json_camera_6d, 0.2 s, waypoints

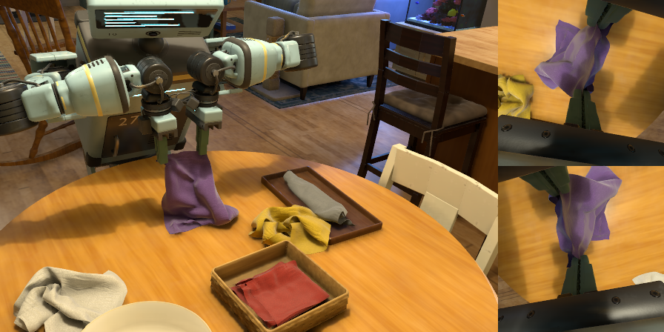R -210 -20 1190, 0 88 48, 51 41 -76, 2. L -120 -43 1242, -9 90 43, -50 -42 76, 2. Base. Camera 717, 5 -88 -47
{"right": {"position": [-0.210, -0.020, 1.190], "rotation": [0.863, -0.245, 0.442, 0.506, 0.415, -0.757], "gripper": 0.002}, "left": {"position": [-0.120, -0.043, 1.242], "rotation": [-0.861, 0.151, -0.486, -0.501, -0.417, 0.758], "gripper": 0.002}, "base": [0.000, 0.000, 0.000]}

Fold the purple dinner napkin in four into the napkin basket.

{"right": {"position": [-0.232, 0.001, 1.204], "rotation": [0.862, -0.244, 0.443, 0.506, 0.417, -0.755], "gripper": 0.003}, "left": {"position": [-0.141, -0.022, 1.256], "rotation": [-0.861, 0.150, -0.486, -0.501, -0.418, 0.758], "gripper": 0.003}, "base": [0.000, 0.000, 0.000]}
